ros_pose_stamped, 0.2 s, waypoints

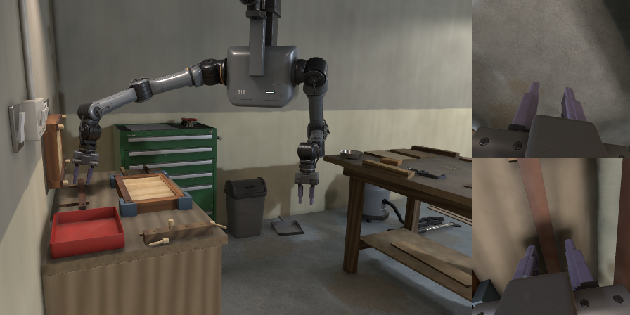R 515 -624 63, 15 -16 -98, 65 -73 22, 40. L 227 260 -8, 11 3 -99, -4 -100 -4, 35. Base. Camera 1668 421 458, -93 -30 -20, -31 95 2
right_pose: {position: {x: 0.5152, y: -0.6241, z: 0.0626}, orientation: {x: 0.928, y: 0.357, z: 0.040, w: 0.101}}
right_gripper: {position: 0.0400}
left_pose: {position: {x: 0.2272, y: 0.2599, z: -0.0075}, orientation: {x: -0.998, y: 0.019, z: -0.053, w: 0.018}}
left_gripper: {position: 0.0345}
base: {forward: 0.0000, left: 0.0000, turn_left: 0.000}

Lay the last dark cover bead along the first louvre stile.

right_pose: {position: {x: 0.5147, y: -0.6216, z: 0.0558}, orientation: {x: 0.932, y: 0.358, z: 0.021, w: 0.056}}
left_pose: {position: {x: 0.2270, y: 0.2604, z: -0.0077}, orientation: {x: -0.998, y: 0.019, z: -0.053, w: 0.018}}
